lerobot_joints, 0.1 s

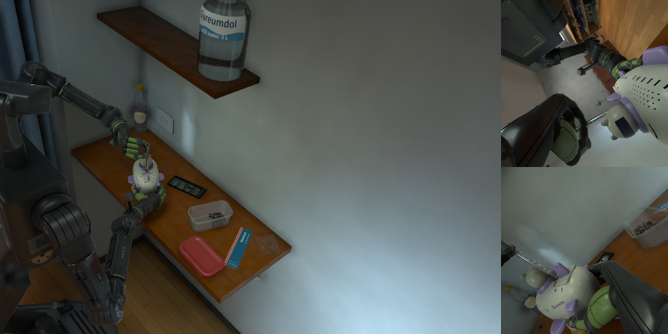R joints 5 21 -42 115 -31 -30 135, 460 18 80, 46 88 -11, 89 -46 -3, 73, tips 16 3 125, 21 92 126, 4 90 125, -12 85 121, -28 104 102. L joints 108 45 -127 102 28 46 -28, 470 21 235, 55 -83 -11, 83 55 0, 0, tips 16 -38 105, 19 -55 107, 6 -46 62, -10 -43 56, -22 -42 51. Torso joints 401. Base. Camera -286 -1063 1271, 61 49 -62, 71 -69 14
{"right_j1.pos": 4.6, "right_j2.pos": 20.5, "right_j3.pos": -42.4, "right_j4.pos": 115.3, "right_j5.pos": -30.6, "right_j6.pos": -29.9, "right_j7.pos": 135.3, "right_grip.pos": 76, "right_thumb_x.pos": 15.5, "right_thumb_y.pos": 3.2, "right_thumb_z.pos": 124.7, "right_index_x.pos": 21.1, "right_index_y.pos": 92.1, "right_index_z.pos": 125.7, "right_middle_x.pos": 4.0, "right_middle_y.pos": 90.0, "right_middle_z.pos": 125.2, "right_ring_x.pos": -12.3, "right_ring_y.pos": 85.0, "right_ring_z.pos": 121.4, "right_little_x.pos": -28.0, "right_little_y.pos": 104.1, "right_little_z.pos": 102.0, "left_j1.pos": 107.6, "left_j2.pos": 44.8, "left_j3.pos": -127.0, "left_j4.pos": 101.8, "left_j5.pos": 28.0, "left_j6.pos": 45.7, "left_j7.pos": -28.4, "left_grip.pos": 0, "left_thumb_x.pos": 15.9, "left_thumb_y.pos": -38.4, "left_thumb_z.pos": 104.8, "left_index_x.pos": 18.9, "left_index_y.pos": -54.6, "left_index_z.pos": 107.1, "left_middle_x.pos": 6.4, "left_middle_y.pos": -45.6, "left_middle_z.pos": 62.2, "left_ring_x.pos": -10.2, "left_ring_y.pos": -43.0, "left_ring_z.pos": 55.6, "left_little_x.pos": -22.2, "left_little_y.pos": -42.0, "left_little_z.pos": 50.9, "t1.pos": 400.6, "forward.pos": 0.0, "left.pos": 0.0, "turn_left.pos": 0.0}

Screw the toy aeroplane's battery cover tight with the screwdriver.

{"right_j1.pos": 4.7, "right_j2.pos": 20.6, "right_j3.pos": -42.4, "right_j4.pos": 115.7, "right_j5.pos": -30.3, "right_j6.pos": -30.3, "right_j7.pos": 135.2, "right_grip.pos": 61, "right_thumb_x.pos": 19.3, "right_thumb_y.pos": 57.1, "right_thumb_z.pos": 111.7, "right_index_x.pos": 19.8, "right_index_y.pos": 55.0, "right_index_z.pos": 120.8, "right_middle_x.pos": 5.0, "right_middle_y.pos": 70.1, "right_middle_z.pos": 122.9, "right_ring_x.pos": -12.3, "right_ring_y.pos": 85.0, "right_ring_z.pos": 121.4, "right_little_x.pos": -28.1, "right_little_y.pos": 104.8, "right_little_z.pos": 101.3, "left_j1.pos": 106.4, "left_j2.pos": 41.9, "left_j3.pos": -126.0, "left_j4.pos": 94.9, "left_j5.pos": 22.9, "left_j6.pos": 55.4, "left_j7.pos": -23.1, "left_grip.pos": 0, "left_thumb_x.pos": 22.7, "left_thumb_y.pos": -63.4, "left_thumb_z.pos": 88.1, "left_index_x.pos": 27.2, "left_index_y.pos": -25.2, "left_index_z.pos": 76.3, "left_middle_x.pos": 6.4, "left_middle_y.pos": -45.7, "left_middle_z.pos": 61.6, "left_ring_x.pos": -10.3, "left_ring_y.pos": -42.9, "left_ring_z.pos": 55.2, "left_little_x.pos": -22.1, "left_little_y.pos": -42.0, "left_little_z.pos": 50.7, "t1.pos": 398.2, "forward.pos": 0.0, "left.pos": -0.2, "turn_left.pos": 0.0}
